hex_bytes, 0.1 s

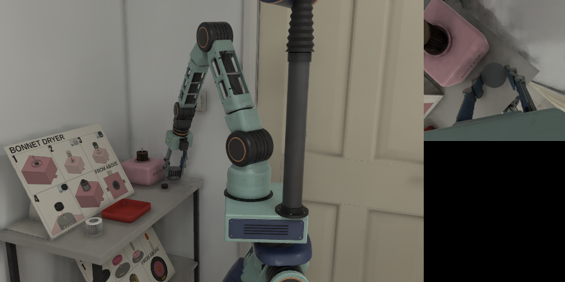R -157 471 1512, -19 94 30, 84 -1 54, 57. Base. Camera 527, 0 22 97, 100 0 0

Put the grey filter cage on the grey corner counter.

7E87FE847800800800A74800800800
